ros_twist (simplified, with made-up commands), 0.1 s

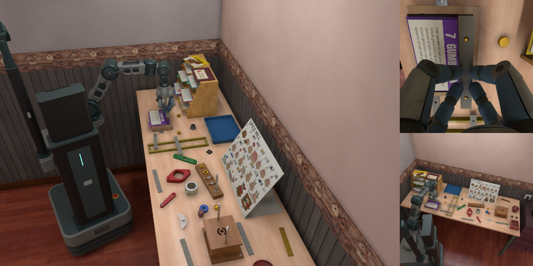R -166 -554 103, -1 0 -100, -90 -44 1, 20, tips 0 -20 157, 19 0 158, 0 19 158, -20 0 158. Base. Camera -1662 163 1184, 67 -43 -61, -53 -85 1

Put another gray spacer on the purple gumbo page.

twist: {linear: {x: 0.000, y: 0.000, z: 0.000}, angular: {x: 0.00, y: 0.00, z: 0.00}}
gripper: {position: 0.005}
thumb: {thumb_x: 0.000, thumb_y: 0.000, thumb_z: 0.000}
index: {index_x: 0.000, index_y: 0.000, index_z: 0.000}
middle: {middle_x: 0.000, middle_y: 0.000, middle_z: 0.000}
ring: {ring_x: 0.000, ring_y: 0.000, ring_z: 0.000}
cmd_vel: {linear: {x: 0.000, y: 0.000}, angular: {z: 0.00}}
